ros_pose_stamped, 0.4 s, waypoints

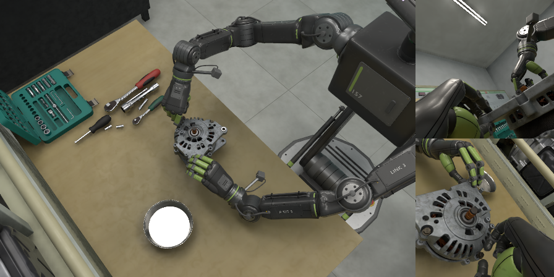R 489 -398 856, 0 -1 -100, 87 49 0, 7, tips 18 30 106, 18 61 107, 7 44 71, -10 41 62, -22 40 56. L 560 -244 863, 23 -92 -30, -10 29 -95, 10, tips 15 -33 124, 22 -57 125, 3 -58 124, -12 -54 121, -28 -56 109. Camera 855 180 1968, -30 -37 -88, -76 65 -1
right_pose: {position: {x: 0.4887, y: -0.3978, z: 0.8560}, orientation: {x: 0.505, y: 0.863, z: -0.004, w: 0.005}}
right_gripper: {position: 0.0070}
right_thumb: {thumb_x: 0.0177, thumb_y: 0.0302, thumb_z: 0.1057}
right_index: {index_x: 0.0182, index_y: 0.0606, index_z: 0.1068}
right_middle: {middle_x: 0.0067, middle_y: 0.0438, middle_z: 0.0705}
right_ring: {ring_x: -0.0098, ring_y: 0.0407, ring_z: 0.0623}
right_little: {little_x: -0.0215, little_y: 0.0401, little_z: 0.0565}
left_pose: {position: {x: 0.5599, y: -0.2440, z: 0.8626}, orientation: {x: -0.111, y: 0.799, z: -0.587, w: 0.065}}
left_gripper: {position: 0.0097}
left_thumb: {thumb_x: 0.0155, thumb_y: -0.0331, thumb_z: 0.1235}
left_index: {index_x: 0.0216, index_y: -0.0572, index_z: 0.1249}
left_middle: {middle_x: 0.0027, middle_y: -0.0583, middle_z: 0.1243}
left_ring: {ring_x: -0.0122, ring_y: -0.0543, ring_z: 0.1214}
left_little: {little_x: -0.0281, little_y: -0.0563, little_z: 0.1095}

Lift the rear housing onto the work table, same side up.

right_pose: {position: {x: 0.4827, y: -0.3950, z: 0.8715}, orientation: {x: 0.555, y: 0.832, z: -0.004, w: 0.004}}
right_gripper: {position: 0.0090}
right_thumb: {thumb_x: 0.0177, thumb_y: 0.0299, thumb_z: 0.1067}
right_index: {index_x: 0.0177, index_y: 0.0637, index_z: 0.1081}
right_middle: {middle_x: 0.0057, middle_y: 0.0438, middle_z: 0.0739}
right_ring: {ring_x: -0.0098, ring_y: 0.0407, ring_z: 0.0654}
right_little: {little_x: -0.0216, little_y: 0.0401, little_z: 0.0586}
left_pose: {position: {x: 0.5603, y: -0.2436, z: 0.8626}, orientation: {x: -0.111, y: 0.801, z: -0.585, w: 0.065}}
left_gripper: {position: 0.0003}
left_thumb: {thumb_x: 0.0165, thumb_y: -0.0651, thumb_z: 0.1085}
left_index: {index_x: 0.0200, index_y: -0.0403, index_z: 0.1179}
left_middle: {middle_x: 0.0047, middle_y: -0.0503, middle_z: 0.1213}
left_little: {little_x: -0.0280, little_y: -0.0562, little_z: 0.1095}
